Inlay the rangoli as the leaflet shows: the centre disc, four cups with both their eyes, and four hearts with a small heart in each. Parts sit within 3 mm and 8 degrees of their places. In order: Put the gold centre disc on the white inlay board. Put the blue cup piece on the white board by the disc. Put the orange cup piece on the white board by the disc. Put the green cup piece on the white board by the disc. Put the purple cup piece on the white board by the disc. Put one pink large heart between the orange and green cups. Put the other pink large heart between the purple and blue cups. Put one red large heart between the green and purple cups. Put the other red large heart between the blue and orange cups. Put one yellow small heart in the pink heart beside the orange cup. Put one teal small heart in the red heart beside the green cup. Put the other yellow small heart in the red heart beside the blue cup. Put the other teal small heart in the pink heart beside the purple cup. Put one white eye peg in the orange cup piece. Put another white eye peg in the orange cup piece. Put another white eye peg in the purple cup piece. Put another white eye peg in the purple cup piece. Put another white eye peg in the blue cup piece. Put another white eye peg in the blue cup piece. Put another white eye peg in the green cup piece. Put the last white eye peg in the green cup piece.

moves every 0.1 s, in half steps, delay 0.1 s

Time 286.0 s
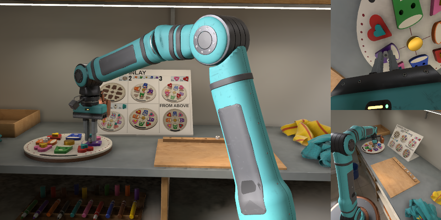C512 R436597573500600500403500524015

R501510497
R501506497500500500510
R501502497500500500508
hold
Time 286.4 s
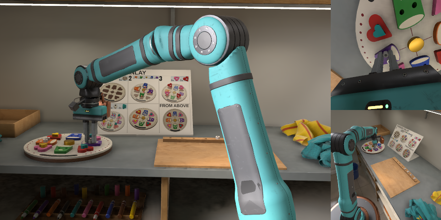C512 R436598573500600500403500524025

hold
R502496499
R502488499
R502480499
R504470500
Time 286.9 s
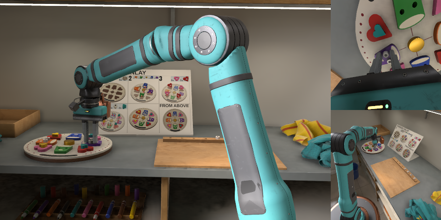C512 R436597573500600500403500524023

R513466499
R536468506
R565476512
R607484523
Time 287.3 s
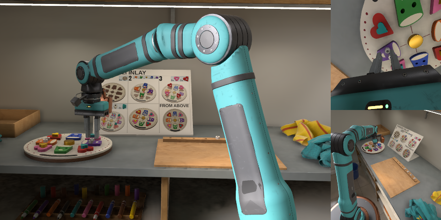C512 R440593574500600500403500524023

R638492529
R662496534
R672496535
R676496537
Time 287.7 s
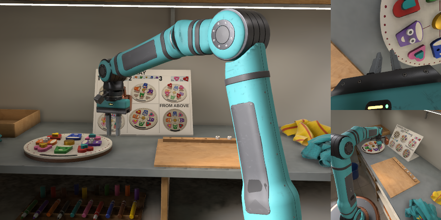C512 R459592578500600500403500524023

R678496536
R679496538
R680498537
R680498537
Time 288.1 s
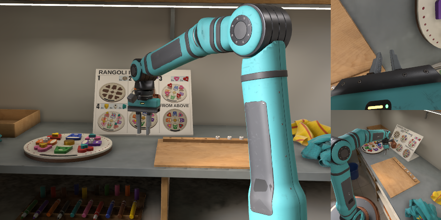C512 R490592585499600500403499524023

R681498539
R681498539
R681498539
R681498539
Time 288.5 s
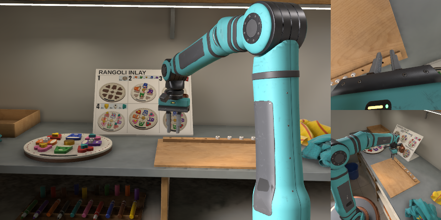C512 R517592591499600500403499525023

R678502536
R668504535
R649506532
R617506524
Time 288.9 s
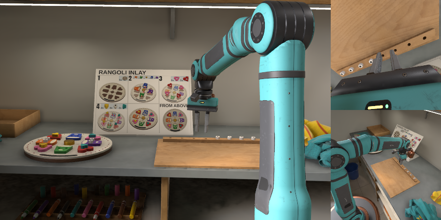C512 R543593597499600500403499524023

R582504516
R547502509
hold
hold
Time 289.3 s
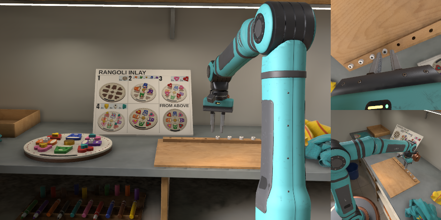C512 R553594599500600500403500524023

hold
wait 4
R501506497
R501516497
R501526497
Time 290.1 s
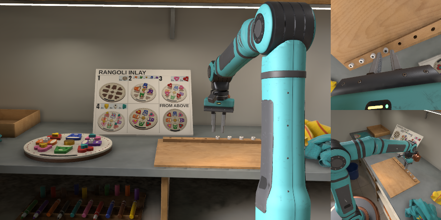C512 R554595600500600500403500524023

R501528497
R501524497
R501516497500500500497
R501508497500500500496
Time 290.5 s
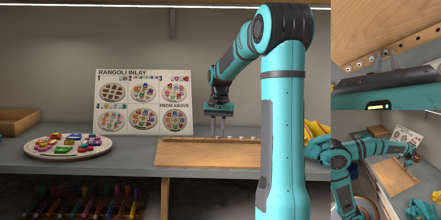C512 R554599600500600500403500524023

hold
R501500497500500500497
hold
R501498497501500502497
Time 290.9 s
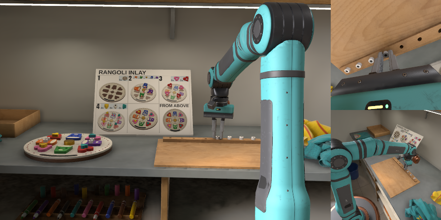C512 R554600600500600500403500524016

hold
hold
R501496497
R501486497
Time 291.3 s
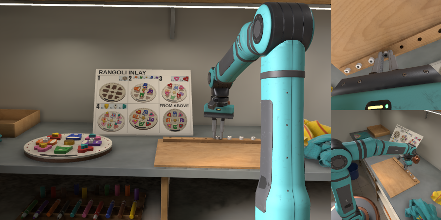C512 R554600600500600500403500524015

R501474497500500500496
R499456498502500499509
R496446498
R480448498500498500500
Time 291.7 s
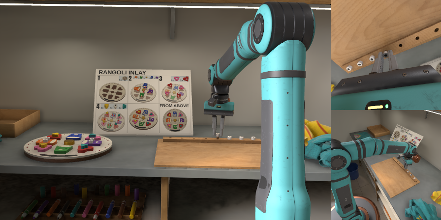C512 R554595599500600500403500524015

R457456498
R419472497500494500500
R386484496500494500500
R355492495500492500500
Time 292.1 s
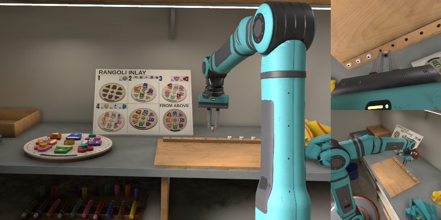C512 R544590599500600500402500522015

R338496494500492500500
R328498493498490501500
R324498493499490503500
R322498494499490503500
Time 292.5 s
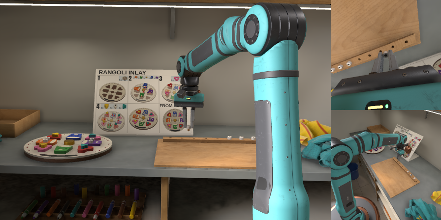C512 R518590599501600500402501517015

R321498492501490502500
R321496492501490502500
R321498492501490502500
R322496494499490503500
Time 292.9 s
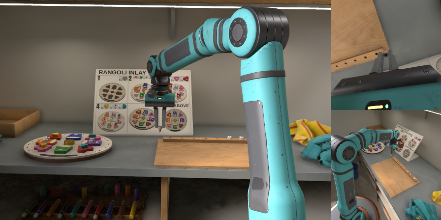C512 R494590598501600500401501513015

R322498494499490503500
R322498494499490503500
R321498492501490502500
R321498492501490502500
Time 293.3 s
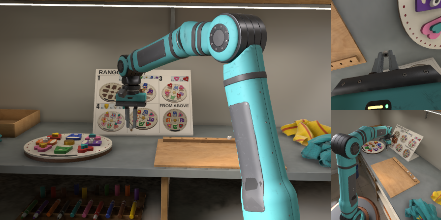C512 R463590597501600500400501507015

R321498492501490502500
R322502494498492501500
R325504495498492501500
R336508495498492501500
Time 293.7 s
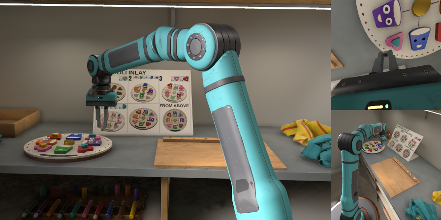C512 R436590597501600500400501502015

R353510495501492502500
R388508495501494502500
R420506494501496502500
R456502496
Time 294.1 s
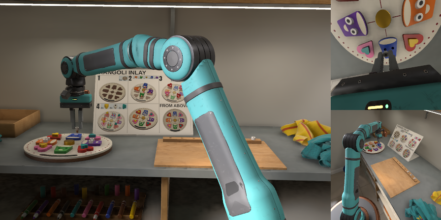C512 R415592596501600500400501498015

hold
hold
hold
hold
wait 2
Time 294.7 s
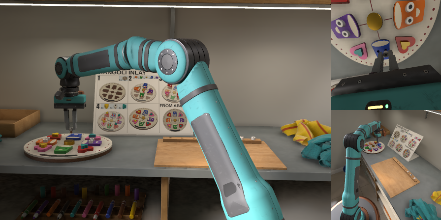C512 R413592596500600500400500498015

hold
R502502499
R503508501500502500500
R503514501500514500500
R503516501500530500500
R502514499500542500500
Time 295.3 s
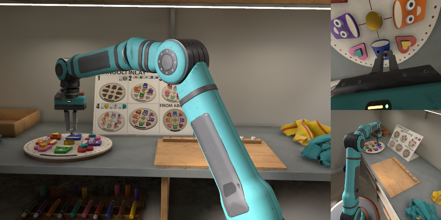C512 R413594597500600500400500503015

R501512497500544500500
R501510497500534500500
hold
hold
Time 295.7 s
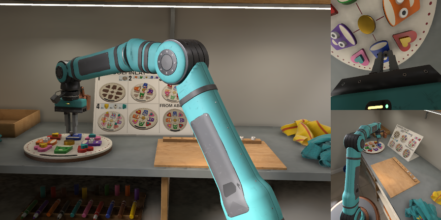C512 R413597597500600500403500523015

hold
hold
R501502497
R501508497
R501510497
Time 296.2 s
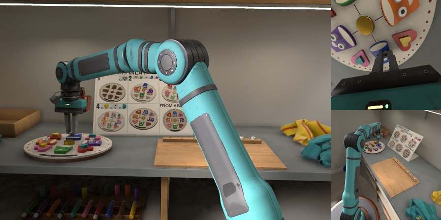C512 R413597596500600500403500524015

R501506497500500500510
R502502499500500500508
hold
hold
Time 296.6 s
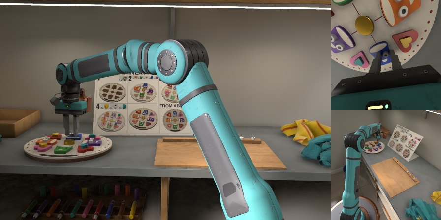C512 R413599597500600500403500524024

R501494497
R501488497
R501478497
R505470497
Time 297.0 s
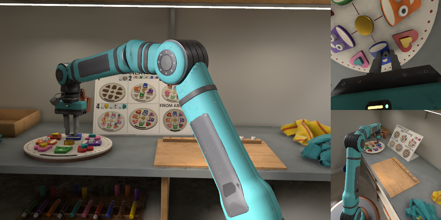C512 R413598597500600500403500524024

R513464499
R538470498
R569476499
R611484499
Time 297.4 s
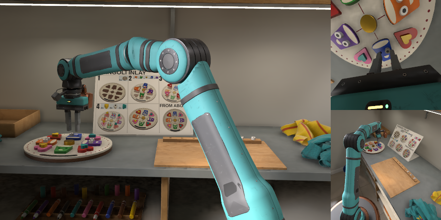C512 R417593597500600500403500524024

R643490499
R668494500
R679496500
R687496501
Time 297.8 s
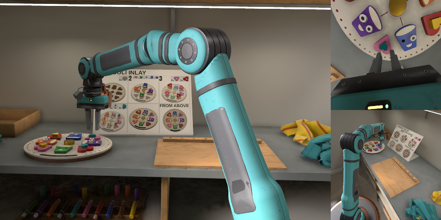C512 R441592597500600500403500524024

R687496501
R688496500
R687498501
R688498500
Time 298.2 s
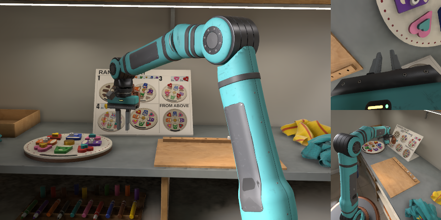C512 R466592598499600500403500524024

R687498501
R687496501
R687496501
R687496501
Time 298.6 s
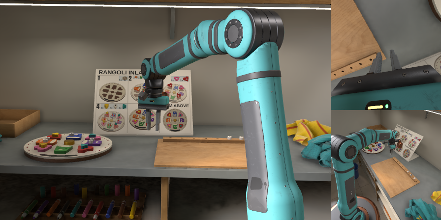C512 R495593598499600500403499524024

R688496500
R689496501
R689498501
R688498502
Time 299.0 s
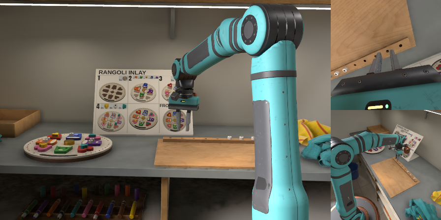C512 R524593598499600499403499524024

R685502502
R673504502
R656506500
R621506500
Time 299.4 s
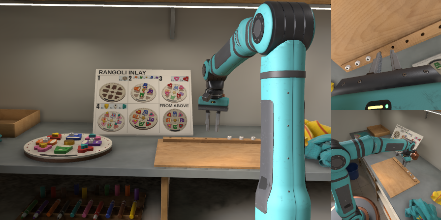C512 R551593599499600500403499524024

R586504500
R549500501
hold
hold
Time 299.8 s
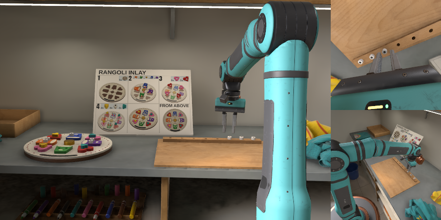C512 R565594599500600500403500524024

hold
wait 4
R501506497
R501516497
R501526497
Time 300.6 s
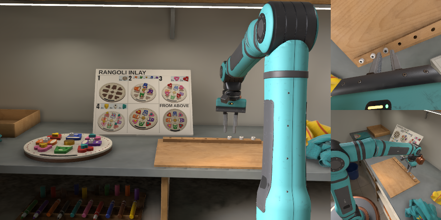C512 R565595599500600500403500524024

R501530497
R501524497
R501518497500500500497
hold
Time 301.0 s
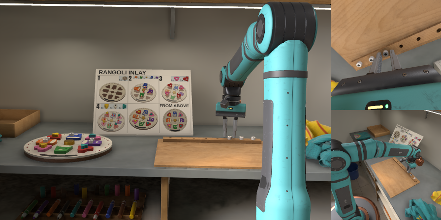C512 R565600599500600499403500524021

R501502497503500501497
hold
R501496497501500502497
R501496497500500500500
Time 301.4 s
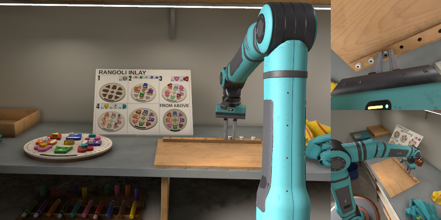C512 R565600599500600500403500524015

R502496499
R502486499
R501474497
R501458497
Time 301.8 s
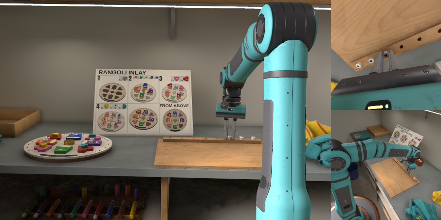C512 R565599599500600500403500524015

R496446498
R479448496500494500500
R454458497500488500500
R416472496500478500500
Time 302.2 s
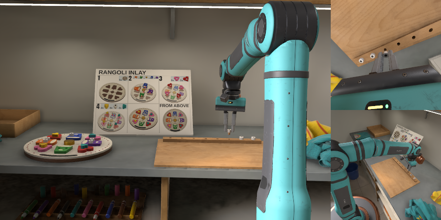C512 R563592599500600500402500522015

R381484496500470500500
R351492496500462500500
R331496494500458500500
R319498493501454502500
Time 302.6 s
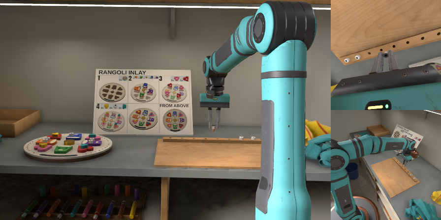C512 R546590599501600500400501507015

R315498494499454503500
R315498494499452503500
R315496494499452503500
R315498494501452502500
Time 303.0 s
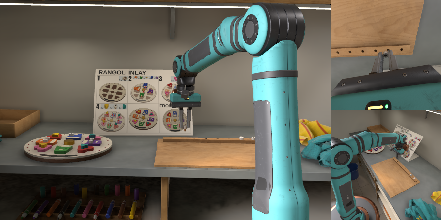C512 R518590598501600500402501482015

R314498492501452502500
R314498492501454502500
R315498494499454503500
R315498494498454501500
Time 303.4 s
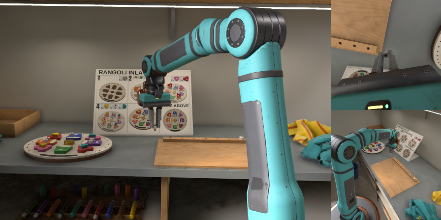C512 R486590597501600501411501455015

R315498494498452501500
R313498495498452501500
R313498495499452503500
R313502495501452502500
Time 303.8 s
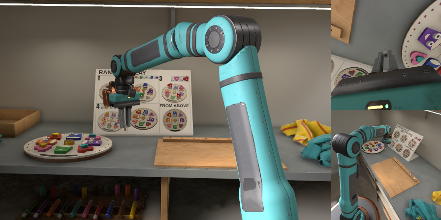C512 R461590597501600500423501436015

R317504493501454502500
R328508493501456502500
R347510493499462503500
R381510496499470503500
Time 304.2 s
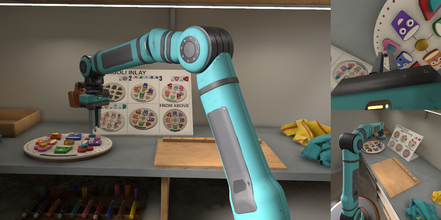C512 R433591596501600500441501420015

R416506496499478503500
R452502498
hold
hold
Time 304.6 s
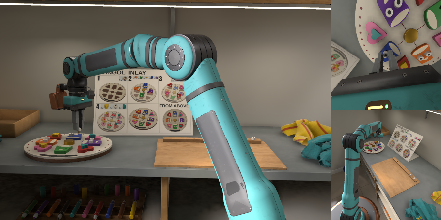C512 R419592596500600500451500413015

hold
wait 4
R499504498
R499510498500498500500
R499514498500484500500
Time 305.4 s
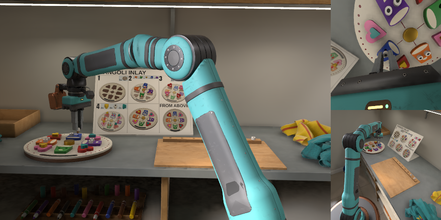C512 R419593596500600500451500413015

R499516498500470500500
R499514498502458499500
R501512497502456499500
R501508497500466500500
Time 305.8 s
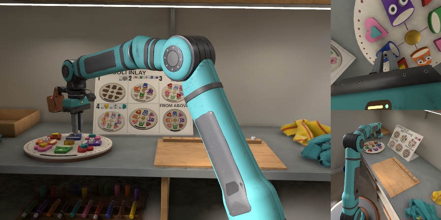C512 R419595596500600500461500408015

R501506497500480500500
hold
hold
hold
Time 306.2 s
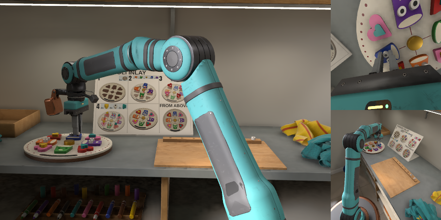C512 R419597596500600500476500403015

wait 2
R501502497
R501508497
hold
R502506499500500500508
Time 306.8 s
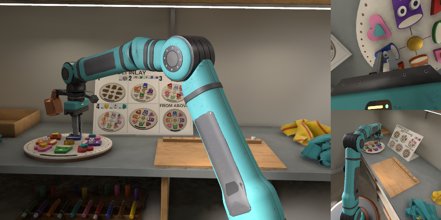C512 R419598596500600500476500403015

hold
R502498499
R501490497
R501480497
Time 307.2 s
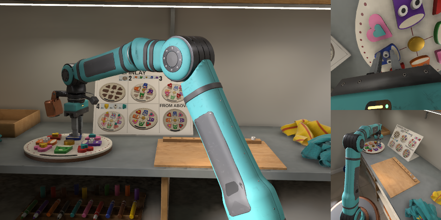C512 R419598596500600500476500403023

R505470497
R515464498
R541468499
R572474499
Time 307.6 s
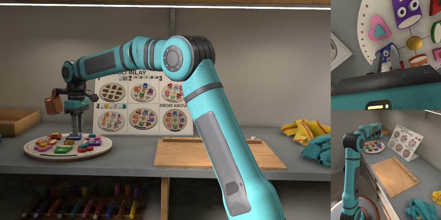C512 R419595596500600500476500403023

R614484500
R649490500
R674494499
R688496500
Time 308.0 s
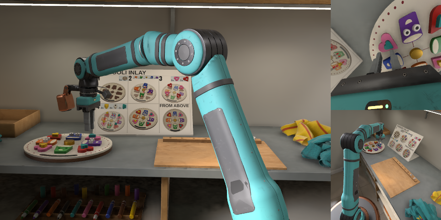C512 R437593597500600500476500403023

R693498499
R694498501
R694498501
R694496501
